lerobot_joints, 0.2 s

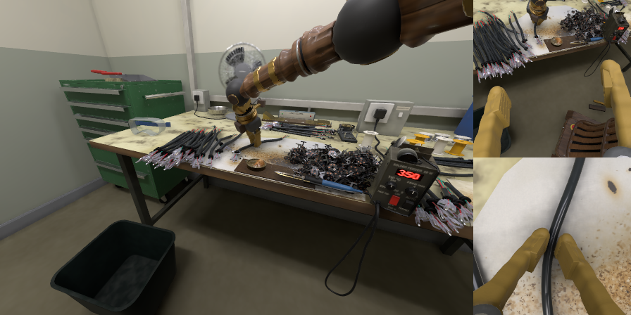R joints 88 18 60 43 79 68 117, 671 -327 782, 24 -45 -86, -97 -18 -17, 9. L joints 159 49 20 123 13 -27 116, 430 142 1073, 28 -83 -49, -80 -48 35, 100. Torso joints 331. Camera 172 -36 1004, 82 -35 -45, -39 -92 1
{"right_j1.pos": 88.1, "right_j2.pos": 17.6, "right_j3.pos": 59.7, "right_j4.pos": 43.3, "right_j5.pos": 78.6, "right_j6.pos": 67.5, "right_j7.pos": 117.1, "right_grip.pos": 9, "left_j1.pos": 158.6, "left_j2.pos": 49.5, "left_j3.pos": 20.0, "left_j4.pos": 122.7, "left_j5.pos": 13.2, "left_j6.pos": -27.2, "left_j7.pos": 115.9, "left_grip.pos": 100, "t1.pos": 330.7}

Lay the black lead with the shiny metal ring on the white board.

{"right_j1.pos": 88.2, "right_j2.pos": 17.6, "right_j3.pos": 59.8, "right_j4.pos": 43.5, "right_j5.pos": 78.7, "right_j6.pos": 67.7, "right_j7.pos": 117.2, "right_grip.pos": 22, "left_j1.pos": 158.6, "left_j2.pos": 49.5, "left_j3.pos": 19.9, "left_j4.pos": 122.7, "left_j5.pos": 13.2, "left_j6.pos": -27.2, "left_j7.pos": 115.9, "left_grip.pos": 100, "t1.pos": 330.7}
